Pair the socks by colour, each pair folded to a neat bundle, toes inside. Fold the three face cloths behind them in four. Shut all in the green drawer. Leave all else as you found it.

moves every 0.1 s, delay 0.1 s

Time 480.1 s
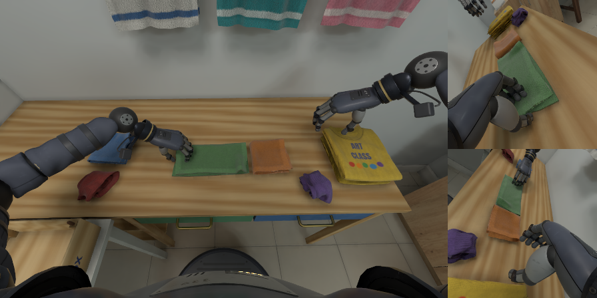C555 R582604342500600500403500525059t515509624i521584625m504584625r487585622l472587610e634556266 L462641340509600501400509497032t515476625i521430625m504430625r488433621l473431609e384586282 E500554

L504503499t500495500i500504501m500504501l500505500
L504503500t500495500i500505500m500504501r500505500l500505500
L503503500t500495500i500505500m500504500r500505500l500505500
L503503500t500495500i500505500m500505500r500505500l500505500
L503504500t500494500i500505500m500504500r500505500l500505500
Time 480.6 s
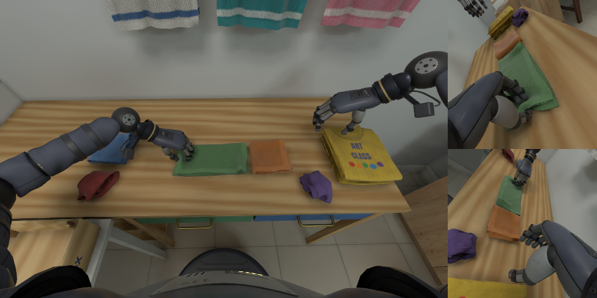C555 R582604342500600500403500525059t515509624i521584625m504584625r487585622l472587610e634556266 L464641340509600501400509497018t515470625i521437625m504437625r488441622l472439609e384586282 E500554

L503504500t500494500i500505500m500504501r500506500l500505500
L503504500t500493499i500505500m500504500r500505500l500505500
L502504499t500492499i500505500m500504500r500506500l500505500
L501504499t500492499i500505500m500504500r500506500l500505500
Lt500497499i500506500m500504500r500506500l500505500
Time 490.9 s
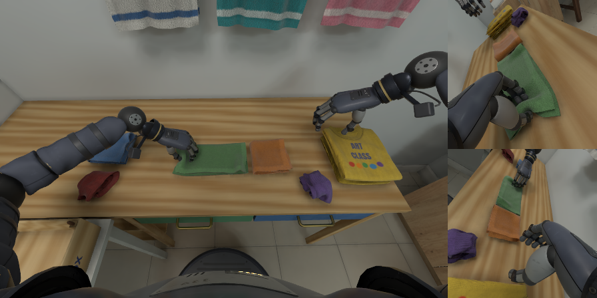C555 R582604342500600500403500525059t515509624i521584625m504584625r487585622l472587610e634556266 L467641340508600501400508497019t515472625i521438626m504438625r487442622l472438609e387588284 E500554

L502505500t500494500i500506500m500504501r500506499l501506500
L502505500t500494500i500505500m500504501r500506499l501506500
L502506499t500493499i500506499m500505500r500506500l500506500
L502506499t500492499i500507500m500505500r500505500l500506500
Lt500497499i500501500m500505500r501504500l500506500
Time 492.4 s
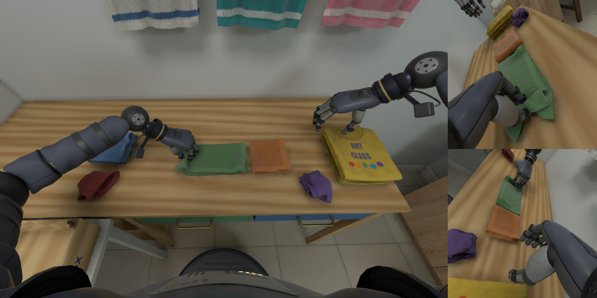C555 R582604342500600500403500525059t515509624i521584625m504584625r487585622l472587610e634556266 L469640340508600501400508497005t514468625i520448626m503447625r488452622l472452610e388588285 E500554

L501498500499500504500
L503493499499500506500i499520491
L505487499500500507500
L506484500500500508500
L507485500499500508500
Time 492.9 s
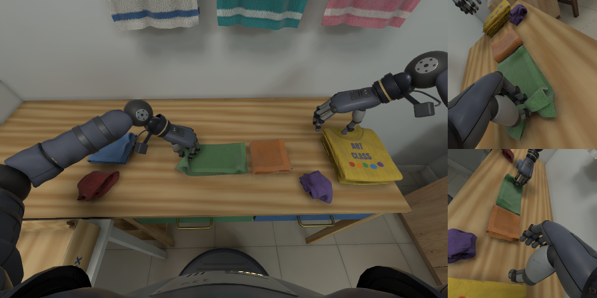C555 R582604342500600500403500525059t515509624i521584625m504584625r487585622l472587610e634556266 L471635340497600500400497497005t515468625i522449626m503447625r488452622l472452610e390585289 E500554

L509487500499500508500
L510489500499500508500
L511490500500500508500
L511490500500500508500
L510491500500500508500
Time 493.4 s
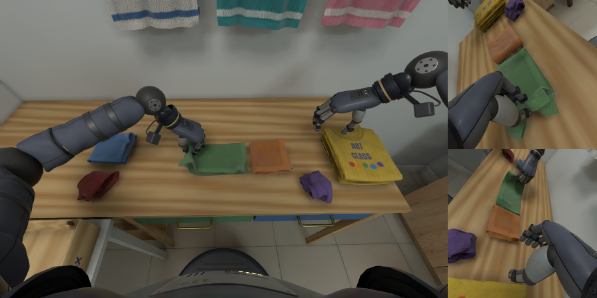C555 R582604342500600500403500525059t515509624i521584625m504584625r487585622l472587610e634556266 L475629340483599499402483497005t515468625i522449626m503447625r488452622l472452610e396582297 E500554

L509492501500500507500
L507494500500500506500
L505495500500500504500
L503497500500500503500
hold
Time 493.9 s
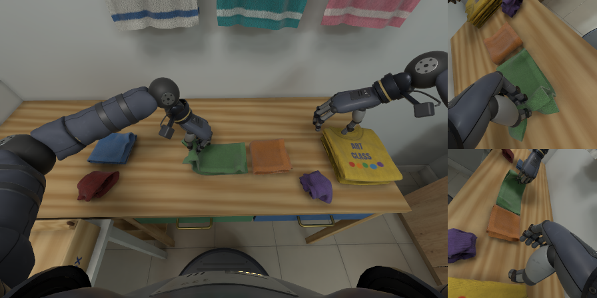C555 R582604342500600500403500525059t515509624i521584625m504584625r487585622l472587610e634556266 L478626340473596499404473497005t515468625i522449626m503447625r488452622l472452610e401579302 E500554

hold
hold
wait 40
L503499500500500502500
L507498500500500504500
L510496500500501506500
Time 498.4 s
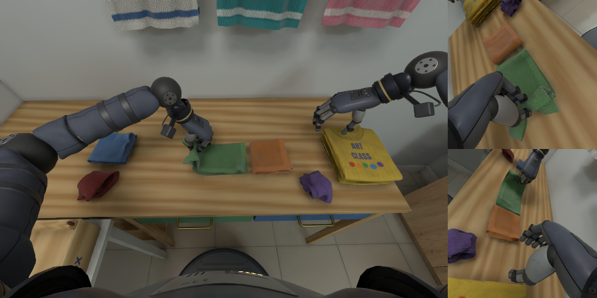C555 R582604342500600500403500525059t515509624i521584625m504584625r487585622l472587610e634556266 L479626340472596499404471497005t515467625i522449626m503447625r488452622l472452610e403579303 E500554

L512495501499501508500
L514495501499500509500
L514496500500500509500
L513496500500500509500
L513496501500500509500
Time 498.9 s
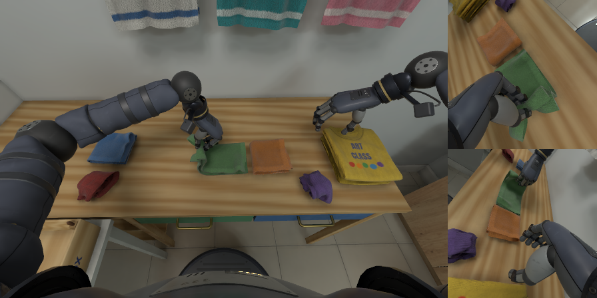C555 R582604342500600500403500525059t515509624i521584625m504584625r487585622l472587610e634556266 L485624340458591498409458497005t515468625i522449626m503447625r488452622l472452610e414576310 E500554

L514497500500500509500
L514498500500500509500
L515501501500501509500
L515502501500501509500
L515502500500500509500
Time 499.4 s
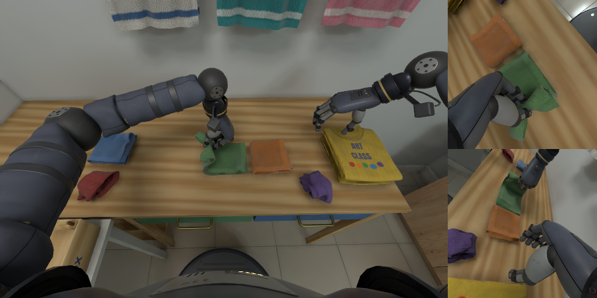C555 R582604342500600500403500525059t515509624i521584625m504584625r487585622l472587610e634556266 L492623341443582498418443498005t515468625i522449626m503448625r488453622l472452610e428573315 E500554

L516503500500500509500
L516504500500500509500
L516504500500500509500
L516506500500500509500e531494503
L516508500500501509500
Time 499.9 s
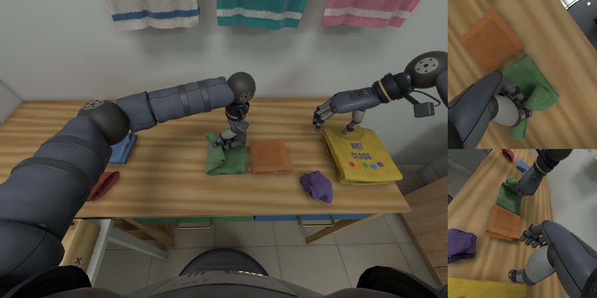C555 R582604342500600500403500525059t515509624i521584625m504584625r487585622l472587610e634556266 L500624341431572498428431498005t515468625i522449626m503448624r488453622l472452610e444571318 E500554

L516512501500501509500
L517515501500500508500
L516516500500500507500
L514515500500500507500
L510513500500500506500
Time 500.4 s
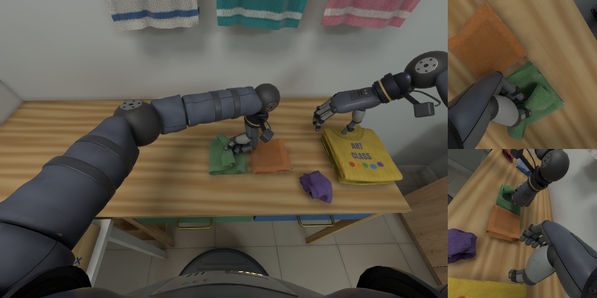C555 R582604342500600500403500525059t515509624i521584625m504584625r487585622l472587610e634556266 L508631341420561497440420498004t515468625i522449626m503448624r488453622l472452610e461572315 E500554

L508509500500500504500
hold
L501501500
hold
hold
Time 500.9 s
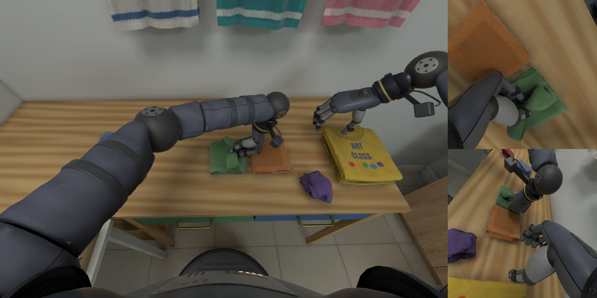C555 R582604342500600500403500525059t515509624i521584625m504584625r487585622l472587610e634556266 L511634341417556497444417498004t515468625i522449626m503448624r488453622l472452610e466573314 E500554

hold
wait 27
Lt504467486i497518492m501508497l500499500
Lt503477492i498509496m501502499r499495500l499495500
Lt501492497i499495499m501494500r500491500l499488501
Lt500501499i499488500m501490500r500488500l500485500
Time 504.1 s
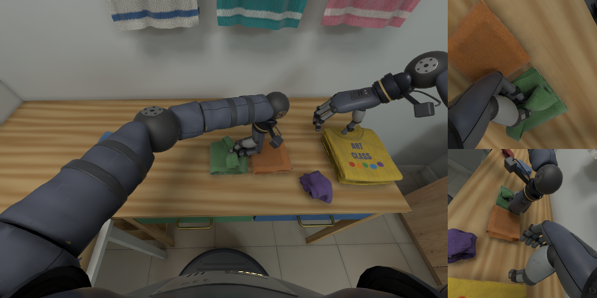C555 R582604342500600500403500525059t515509624i521584625m504584625r487585622l472587610e634556266 L511634341418557497443418498007t514467625i521446626m504445625r487448622l472446610e466573314 E500554

Lt501503499i500487500m500491500r501492500l500488500
Lt501504500i500492499m500493500r500492500l501495499
Li500497499m500498500l501498499
Lt500501500i500501499
Li500500501l500499500
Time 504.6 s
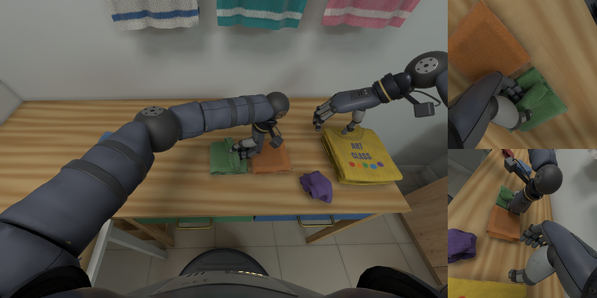C555 R582604342500600500403500525059t515509624i521584625m504584625r487585622l472587610e634556266 L511634341418556497444417498020t515470624i521435625m504436625r488436622l473435609e466573314 E500554

Lt500495499i500501500r500503500l500503500
Lt500491498i500503499m500501500
Lt501490498i500504499
hold
Lt500497500r500501500
Lt499500500m500501500r500502500l500501500
Lt500501501i500501500
Lt500502501l500502500
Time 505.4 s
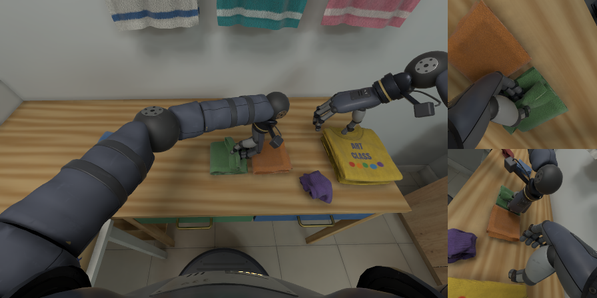C555 R582604342500600500403500525059t515509624i521584625m504584625r487585622l472587610e634556266 L511634341418556497444417498011t515463623i521437625m504437625r488441622l473438609e466573314 E500554

L502499500i499500500l500501500
L511497500500500498500t500503500i500499500m500499500r500498500l500498500
L520492500500500495500t500507500i500496500m500497500r500494500l500493500
L526486500500501491500t500509500i500496500m500496500r500492500l500491500
L526481500501501487500
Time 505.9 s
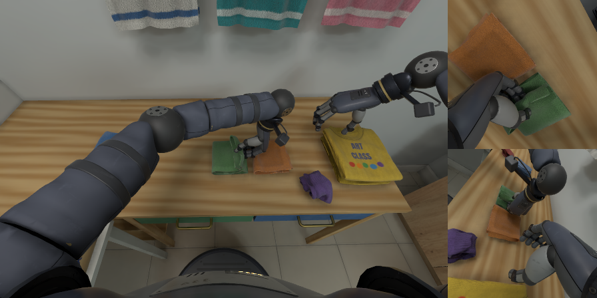C555 R582604342500600500403500525059t515509624i521584625m504584625r487585622l472587610e634556266 L518631341422562497438422499021t515470624i521434625m504434625r488435622l473433609e470572313 E500554

L520479500501500485500e491489506
L512479500501499485500e481487508
L502479500501498485500e471488510
L492479498501498485500e460496509
L480480496501497486500e450505506
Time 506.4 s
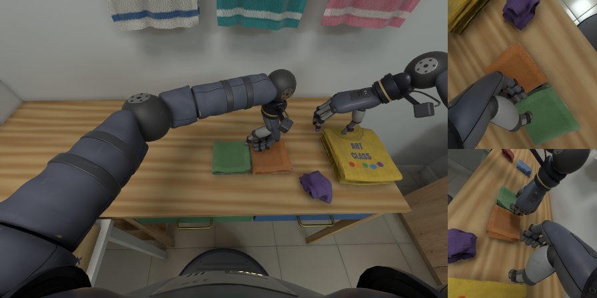C555 R582604342500600500403500525059t515509624i521584625m504584625r487585622l472587610e634556266 L524620341441581498419441496026t515474624i521433625m504433625r488433622l473430609e458567317 E500554

L472481495501496486500e446507503
L469481496501495486500
L468481495501495486500
L468482495501495486500
L467483495501495486500
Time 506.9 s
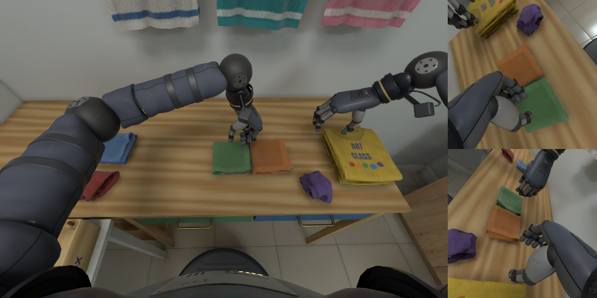C555 R582604342500600500403500525059t515509624i521584625m504584625r487585622l472587610e634556266 L509611338465594497407465488026t515474624i521433625m504433625r488433622l473430609e429570316 E500554

L464485493501495487500
L461488492501495489500
L459493491501495491500
L459498490501495492500
L458501489501495494500
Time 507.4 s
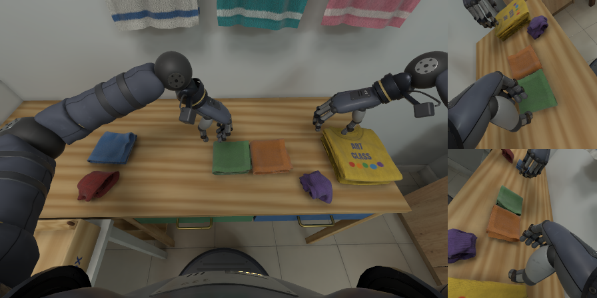C555 R582604342500600500403500525059t515509624i521584625m504584625r487585622l472587610e634556266 L489606334485599498404485478026t515474624i521433625m504433625r488433622l473430609e402574304 E500554

L457502489501495495500e455499465
L458501489501495494500
L459501489501495494500
L462501490501495495500
L467501491501496496500
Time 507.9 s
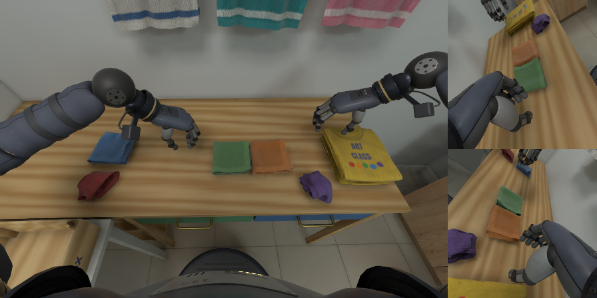C555 R582604342500600500403500525059t515509624i521584625m504584625r487585622l472587610e634556266 L468607329496600499405496469026t515474624i521433625m504433625r488433622l473430609e380573284 E500554

L475501493501497497500
L483501496500498498500
L491501498
hold
hold
